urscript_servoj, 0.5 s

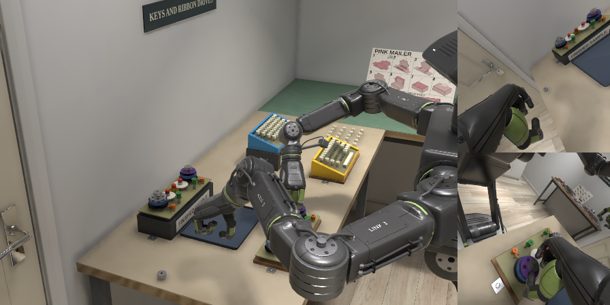R joints 91 44 -109 89 130 -63 -85, 437 -156 889, 0 0 -100, -42 91 0, 21, tips 16 21 106, 17 72 108, 7 43 74, -10 40 66, -22 39 60. L joints 84 60 -80 112 59 -74 56, 517 255 1000, 0 0 -100, -100 -2 0, 11, tips 17 -28 106, 18 -66 108, 6 -43 74, -10 -40 66, -21 -39 59. Torso joints 423. Base. Camera 66 1184 1687, 37 -83 -41, -91 -41 0
servoj([1.5822, 0.7652, -1.9020, 1.5535, 2.2662, -1.1046, -1.4866]) # right
rq_move(198) # right
set_thumb([0.016, 0.021, 0.106]) # right
set_index([0.017, 0.072, 0.108]) # right
set_middle([0.007, 0.043, 0.074]) # right
set_ring([-0.010, 0.040, 0.066]) # right
set_little([-0.022, 0.039, 0.060]) # right
servoj([1.4642, 1.0523, -1.3878, 1.9581, 1.0375, -1.2840, 0.9698]) # left
rq_move(225) # left
set_thumb([0.017, -0.028, 0.106]) # left
set_index([0.018, -0.066, 0.108]) # left
set_middle([0.006, -0.043, 0.074]) # left
set_ring([-0.010, -0.040, 0.066]) # left
set_little([-0.021, -0.039, 0.059]) # left
set_torso([0.423])
set_base([0.000, 0.000, 0.0000])

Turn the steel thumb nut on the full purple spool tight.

servoj([1.5457, 0.4479, -1.8733, 1.2903, 2.1336, -1.6861, -2.2888]) # right
set_thumb([0.017, 0.021, 0.107]) # right
set_index([0.017, 0.073, 0.108]) # right
set_middle([0.007, 0.044, 0.074]) # right
set_little([-0.021, 0.039, 0.060]) # right
servoj([1.4591, 1.0542, -1.3905, 1.9610, 1.0317, -1.2782, 0.9735]) # left
rq_move(224) # left
set_thumb([0.017, -0.027, 0.107]) # left
set_middle([0.006, -0.044, 0.074]) # left
set_torso([0.427])
